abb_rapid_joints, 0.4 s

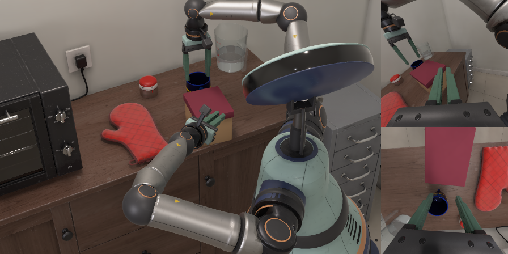R joints -21 135 16 82 -45 87 -122, 426 -418 957, -2 3 -100, 80 60 1, 58. L joints 110 15 -102 111 -5 8 -82, 294 -206 975, -16 -95 -27, -96 21 -18, 8. Torso joints 172. Camera -105 1175 2086, 26 -74 -62, -95 -31 -3
T_ROB_R: MoveAbsJ [-20.9,135.2,15.6,81.6,-45.0,86.9,-121.8], vmax, fine, tool0;
T_ROB_R: g_MoveTo 57.7;
T_ROB_L: MoveAbsJ [109.9,15.2,-102.0,111.4,-5.4,7.5,-81.6], vmax, fine, tool0;
T_ROB_L: g_MoveTo 7.8;
Set_torso [171.6];

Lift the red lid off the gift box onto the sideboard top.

T_ROB_L: MoveAbsJ [91.9,11.1,-96.6,113.3,-8.5,-11.4,-83.7], vmax, fine, tool0;
T_ROB_L: g_MoveTo 0.0;
